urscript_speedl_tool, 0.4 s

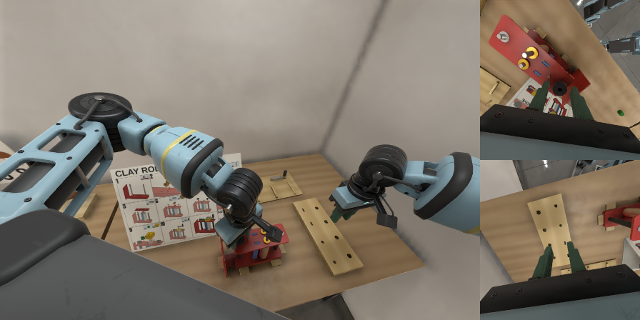R 297 436 249, -1 100 1, -98 -1 -21, 28. L -1 453 194, -1 100 1, -73 0 -68, 41. Base. Camera 617, 0 65 76, 100 0 0

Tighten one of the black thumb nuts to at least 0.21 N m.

speedl(in_tool([0.000, 0.000, 0.000, 0.00, 0.00, 0.00]), a=5) # right
rq_move(189) # right
speedl(in_tool([0.001, 0.000, -0.001, 0.01, 0.02, 0.00]), a=5) # left
rq_move(161) # left
set_base([0.000, 0.000, 0.000])
